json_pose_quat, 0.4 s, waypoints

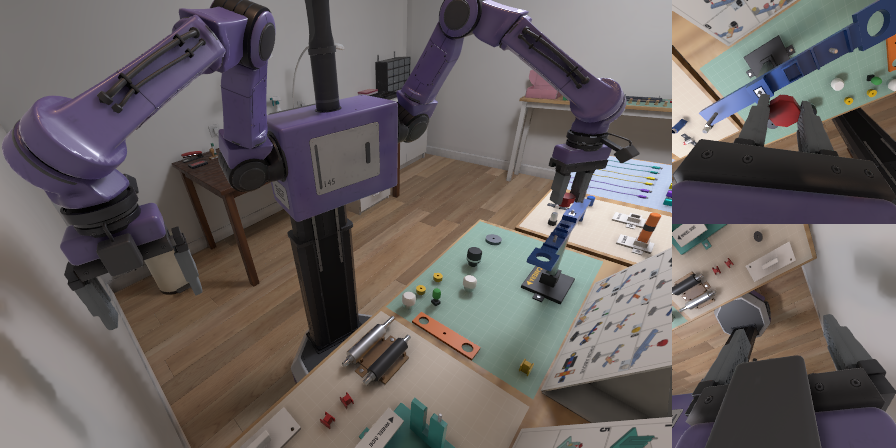R 399 -471 397, 0 0 -100, 0 -100 0, 94. L 479 376 293, 0 -1 -100, -42 -91 1, 36. Base. Camera 798 -388 682, -76 38 -53, 50 86 -10
{"right": {"position": [0.399, -0.471, 0.397], "rotation": [0.000, -1.000, 0.000, 0.000], "gripper": 0.094}, "left": {"position": [0.479, 0.376, 0.293], "rotation": [0.007, 0.977, -0.214, 0.002], "gripper": 0.036}, "base": [0.000, 0.000, 0.000]}

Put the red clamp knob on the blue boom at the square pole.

{"right": {"position": [0.399, -0.472, 0.396]}, "left": {"position": [0.485, 0.409, 0.277], "rotation": [0.003, 0.987, -0.158, 0.003], "gripper": 0.026}}
